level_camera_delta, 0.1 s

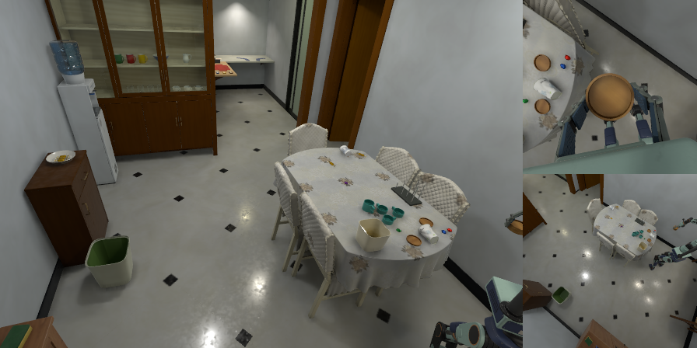R 1433 966 1079, 8 98 20, 92 1 -40, 87. Base. Camera 2031, 3 55 83, 100 -6 0

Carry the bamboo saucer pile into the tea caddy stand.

R499499500500500500490 B516489522
